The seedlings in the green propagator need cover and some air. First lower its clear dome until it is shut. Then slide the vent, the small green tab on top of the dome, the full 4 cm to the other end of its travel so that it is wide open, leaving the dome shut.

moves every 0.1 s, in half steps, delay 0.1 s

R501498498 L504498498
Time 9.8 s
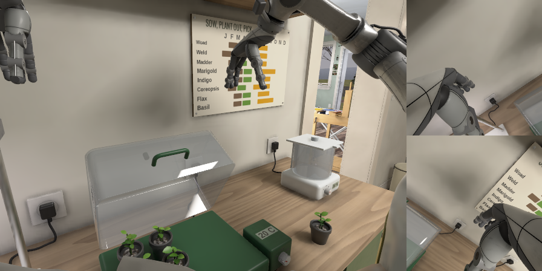C516 R528506409500600500443500582103t509490633i525612635m507613635r489613631e621486409 L420499353500600500557500418104t509510633i525388635m506387635r489387631e424499259

R487504497t501503501i500497501m500496500r500496500
R465512495502498501500t501507501i500493501m500493500r500493500
R440522495502494501500t502510500i500490500m500490500r500490500
R417528495502492501500t502510500i500490499m500490500r500490500
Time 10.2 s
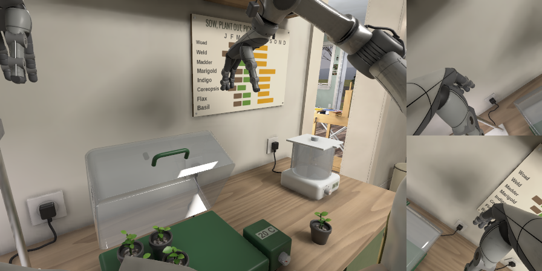C516 R521508408500600500442500581091t510498634i525604636m506605635r489606631e615487410 L420499353500600500557500418104t509510633i525388635m506387635r489387631e424499259

R405534493503492503500t501509500i500491499m500490500r500490500
R403538494505494504500t501509500i500491500m500490500r500490500 L500498497
R404540492503494505500t502510500i500491500m500489500r500490500
R405540493502492504500t502510500m500490500r500495500
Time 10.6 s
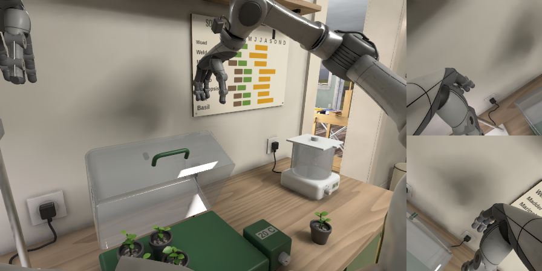C516 R499517407499600502437497578066t512510634i525592635m506592635r489592631e597489411 L420499353500600500557500418104t509510633i525388635m506387635r489387631e424499259

R407542495503492503500t501503500i500495500m500495500r500495500
R410542494505494504500t501503500i500496500m500497500r500496500
R424536496502494504500t500503500r500496500
R444530496502496504500t501516498i500491499m500494499
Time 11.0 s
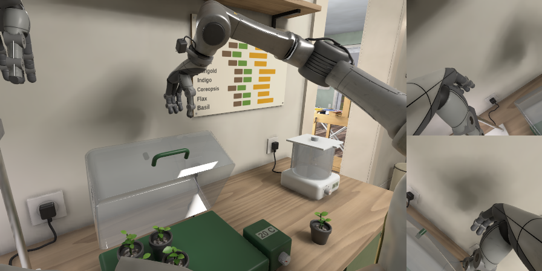C516 R479525406498600503433496574054t513515634i525586635m506586635r489587631e581493409 L420499353500600500557500418104t509510633i525388635m506387635r489387631e424499259

R470518499t500501500i500499500m500499500
R491506498m500501500
hold
hold
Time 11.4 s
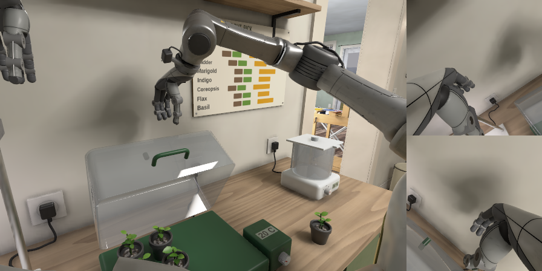C516 R475528406497600504433495574051t513517634i525585635m506585635r489586631e577495408 L420499353500600500557500418104t509510633i525388635m506387635r489387631e424499259

hold
hold
hold
R506496499
hold
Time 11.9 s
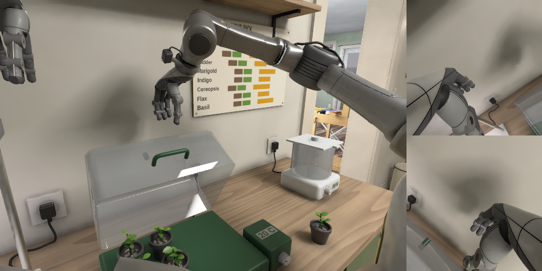C516 R475528406497600504433494574052t513517634i525585635m506585635r489586631e577495408 L420499353500600500557500418104t509510633i525388635m506387635r489387631e424499259

R506496499
hold
hold
R503520500
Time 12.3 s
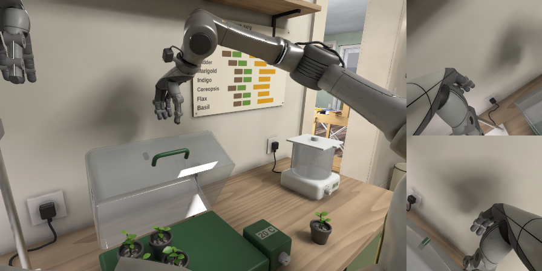C516 R475528406496600504433494574052t513517634i525585635m506585635r489586631e577494408 L420499353500600500557500418104t509510633i525388635m506387635r489387631e424499259

R503540500
R505550494
R513548484 L504498501
R523530472
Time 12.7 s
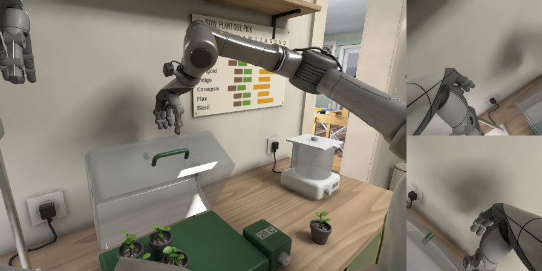C516 R476538405496600504433494574052t513517634i525585635m506585635r489586631e578498411 L420499353500600500557500418104t509510633i525388635m506387635r489387631e424499259

R530508460
R535500446
R541502436498500499500
R549508426
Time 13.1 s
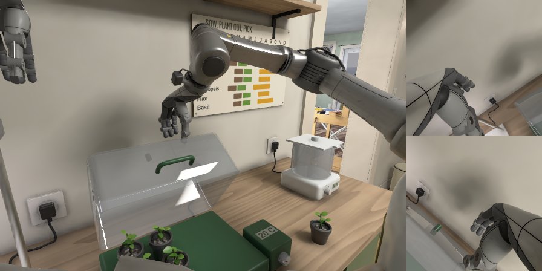C516 R483539394496600504433494574050t513518634i525585635m506585635r489586631e581497411 L420499353500600500557500418104t509510633i525388635m506387635r489387631e424499259

R552516419t500497500
R553526417
R554534420t499497500
R551542423
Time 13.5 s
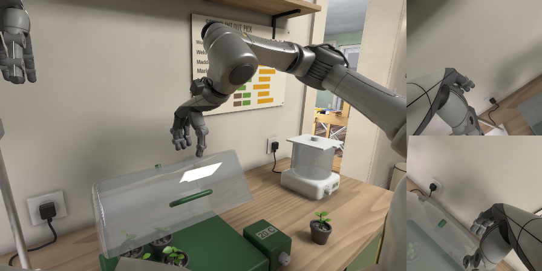C516 R494545377496600504433494574051t513517634i525585635m506585635r489586631e581494410 L420499353500600500557500418104t509510633i525388635m506387635r489387631e424499259

R549550426t500497500
R545558431
R540562437
R533558449
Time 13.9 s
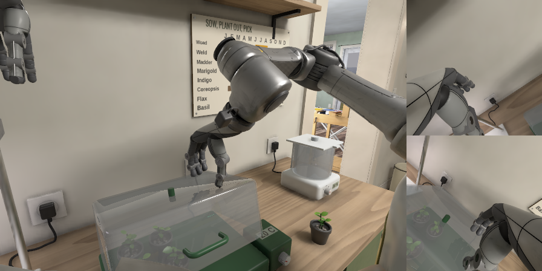C516 R503557362496600504433494574054t513515634i525585635m506585635r489586631e575496408 L420499353500600500557500418104t509510633i525388635m506387635r489387631e424499259

R527550463t500501500e471512495
R520536475
R514524483
R508512491t500501500
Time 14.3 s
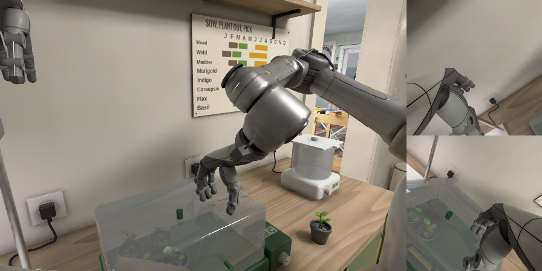C516 R507566356497600504433495574053t513516634i525585635m506585635r489586631e569498407 L420499353500600500557500418104t509510633i525388635m506387635r489387631e424499259

R505502497
hold
hold
R493480497t500501500i500498500m500498500r500498500
R480460489t501504500i500495500m500495500r500495500
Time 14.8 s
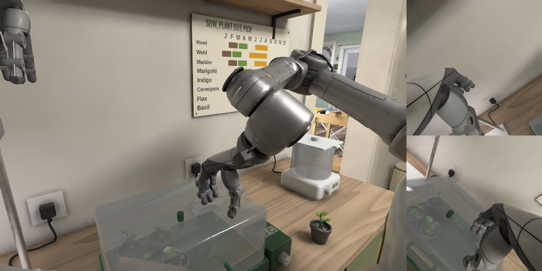C516 R507566355497600504433495574052t513517634i525585635m506585635r489586631e569497406 L420499353500600500557500418104t509510633i525388635m506387635r489387631e424499259

R459454480r500495500
R440464472t501504500i500495500m500495500r500495500
R431484471t501503500i500495500m500495500r500495500
R434504473t500503500i500496500m500495500r500495500
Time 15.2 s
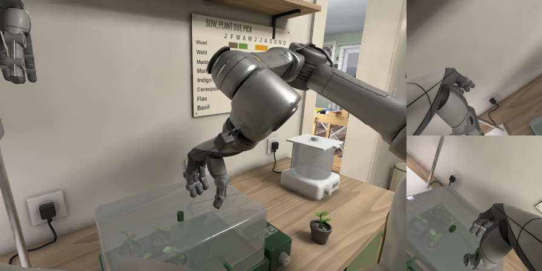C516 R496558351497600504433495574041t514521634i525579635m506579635r489579631e561494400 L420499353500600500557500418104t509510633i525388635m506387635r489387631e424499259

R454522481t500503500i500496500m500495500r500495500
R476532488t500503500i500496500m500495500r500495500
R494532495t500503500i500496500m500495500r500495500
R501524498t500503500i500495500m500495500r500495500
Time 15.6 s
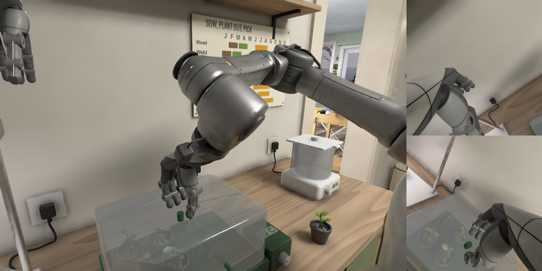C516 R487563347497600504433495574031t514525634i525573635m506572635r489573631e553497396 L420499353500600500557500418104t509510633i525388635m506387635r489387631e424499260

R503514500t501503500i500495500m500495500r500495500
Rt501503500i500495500m500495500r500495500
Rt501504500i500495500m500495500r500495500
Ri500495500m500495500r500495500
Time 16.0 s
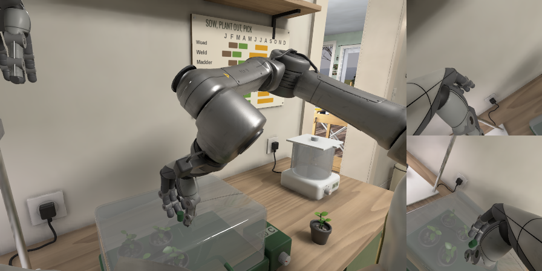C516 R487566347497600504433495574021t515528634i525567635m506566635r489566631e553498397 L420499353500600500557500418104t509510633i525388635m506387635r489387631e424499259

Rt501504500i500495500m500495500r500495500
Rt501504501i500495500m500500499r500495500
Rt501504500i500495500m500501499r500495500
R504498498t501504500i500495500r500495500
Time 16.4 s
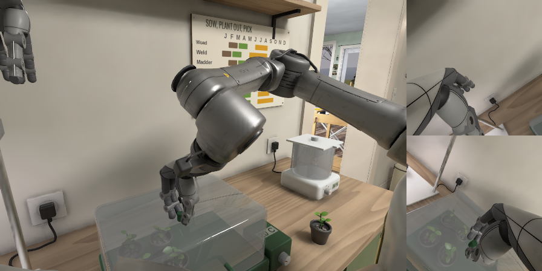C516 R487566347497600504433495574013t516533634i525561636m506564635r489560632e553498397 L420499353500600500557500418104t509510633i525388635m506387635r489387631e424499259

Rt501505500i500495500
Ri500496500
R510498503t501504500
R517498508t501505500
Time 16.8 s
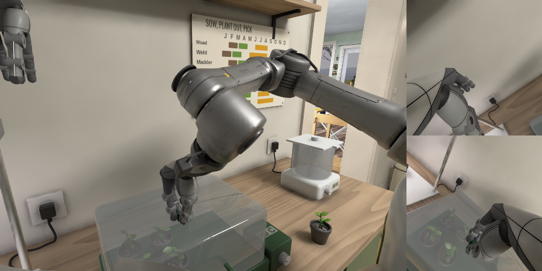C516 R487566347497600504433495574006t517538634i525556636m506565635r489556632e553498397 L420499353500600500557500418104t509510633i525388635m506387635r489387631e424499259

R526498513t500502499i499497499r500499500
R532498518t501507498i499494498m500498499
R533498519t501511496i498492497m500496499
R530498517t501512496i498492497
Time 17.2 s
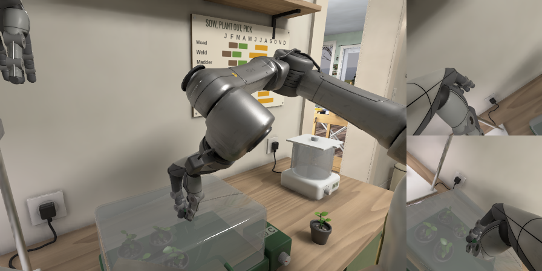C516 R492566350497600504433495574003t517540634i525553635m506565635r489555632e558498401 L420499353500600500557500418104t509510633i525388635m506387635r489387631e424499259

R524498514t501513495m500495498
R517498511t501511496i499496498m500496498
R509498505t500511496
Rt500512496i499495498m500495498
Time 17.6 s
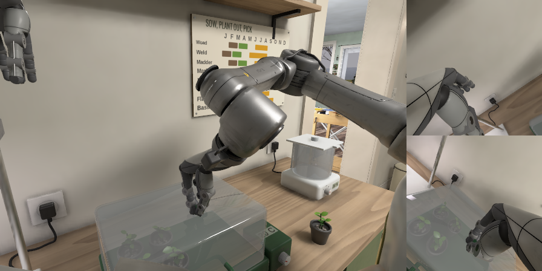C516 R496566353496600504433495574001t517541634i525553635m507565635r489555632e561498403 L420499353500600500557500418104t509510633i525388635m506387635r489387631e424499259

Rt501513496i499494498
Rt501514495m499494498
Rt500511496i498495498m499495498
R503500503t500503499i499498499m500498499
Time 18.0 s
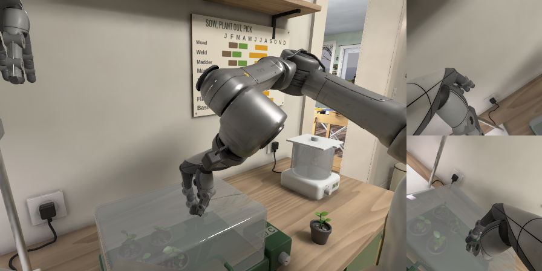C516 R496566353497600504433495574001t517542634i525553635m506565635r489555632e562498403 L420499353500600500557500418104t509510633i525388635m506387635r489387631e424499260

R502498501t500499500i500501500m501500500
R503490500m501501500r500501500
R503478500t500499500i500502500m500501500r500502500
R503458500m500501500r500502500
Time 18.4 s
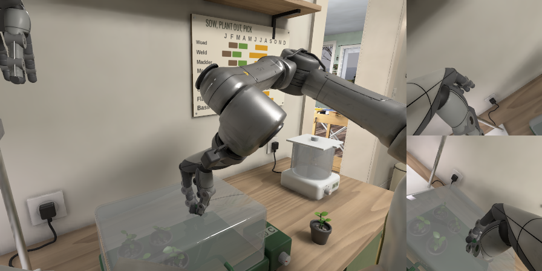C516 R496564353497600504433495574004t517540634i525554635m507566635r489556631e562497402 L420499353500600500557500418104t509510633i525388635m506387635r489387631e424499260

R505438497t500497500i500503500m500503500r500504500
R506420492t499493500i500510500m500507500r500509500
R508410491t498490500i500516501m500509500r500515500
R510406488t498489500i500517500m500510500r500510499
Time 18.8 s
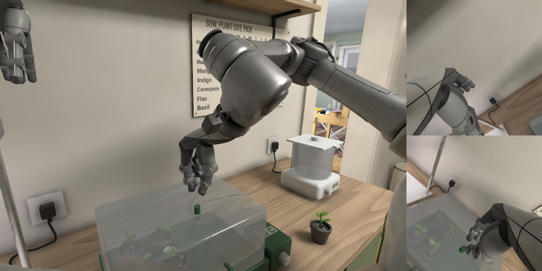C516 R496548352497600504433495574019t516533634i525564635m507573635r489566631e566488400 L420499353500600500557500418104t509510633i525388635m506387635r489387631e424499259

R511412486t498488500i500515500m500511500r500514500
R511426486t498489500i500513500m500511500r500513500
R510446488t498489500i500512500m499511500r500514500
R508470491t498489500i500511500m499510500r500512500
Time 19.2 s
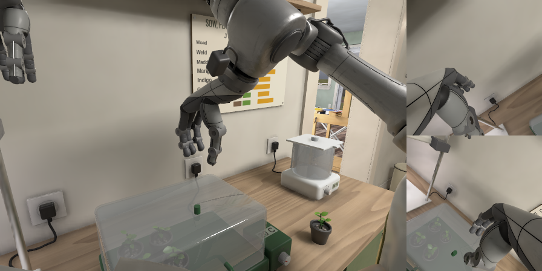C516 R498532349497600504433495574050t513519634i525583635m507587636r489583631e570481397 L420499353500600500557500418104t509510633i525388635m506387635r489387631e424499259

R505490497t498489500i500510500m500510500r500511500
Rt498489500i500510500m500511500r500511500
Rt498489500i500511500m500511500r500511500
Rt498489500i500511500m500511500r500510500
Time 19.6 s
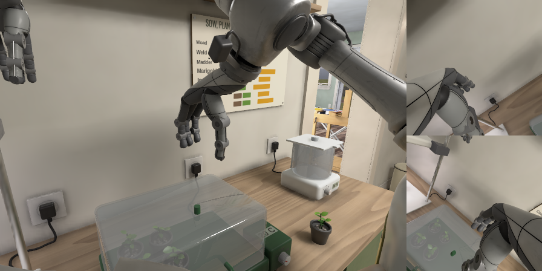C516 R498531349497600504433495574078t511505634i525597635m506601636r489598631e570480396 L420499353500600500557500418104t509510633i525388635m506387635r489387631e424499259

Rt498489500i500511500m500510500r500510500
Rt498490499i500510500m500508500r500510500
Rt499493499i500508500r500509500
hold
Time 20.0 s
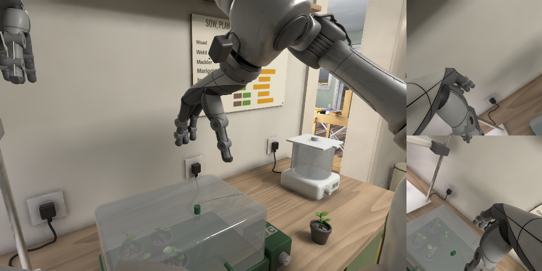C516 R498531348497600504433495574103t509491633i525611635m506612636r489611632e570480396 L420499353500600500557500418104t509510633i525388635m506387635r489387631e424499259

hold
hold
hold
hold
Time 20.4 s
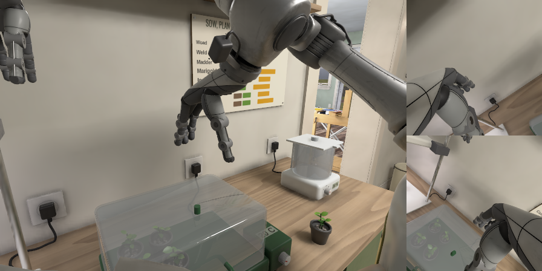C516 R498531348497600504433495574103t509490633i525611635m506613636r489613632e570480396 L420499353500600500557500418104t509510633i525388635m506387635r489387631e424499259

hold
hold
hold
hold
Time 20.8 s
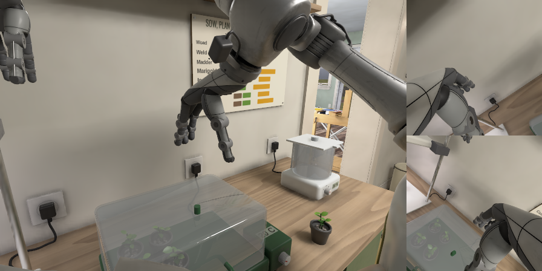C516 R498531348497600504433495574103t509490633i525611635m506613636r489613632e570480396 L420499353500600500557500418104t509510633i525388635m506387635r489387631e424499259

done
